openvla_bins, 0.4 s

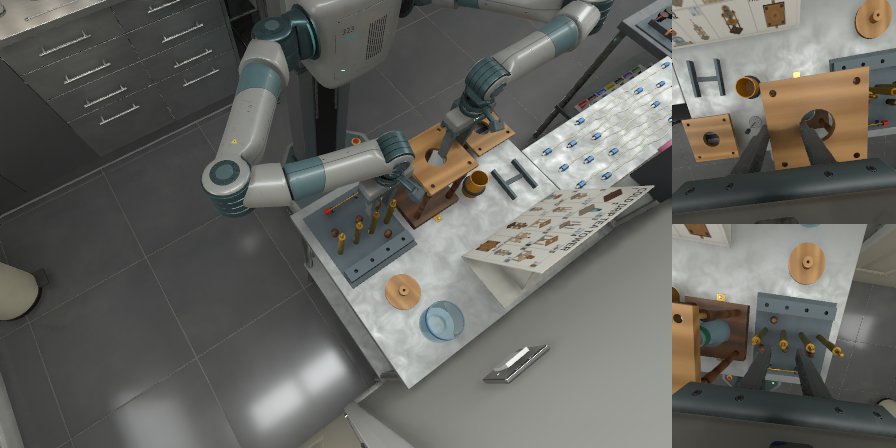R 114 -48 1013, -2 39 92, -83 51 -24, 44. L 325 -215 1051, -1 39 92, -83 51 -23, 54. Base. Camera 1901, 2 -39 -92

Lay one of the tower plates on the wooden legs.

128 128 128 128 128 128 88 129 132 135 130 127 128 88 128 128 128
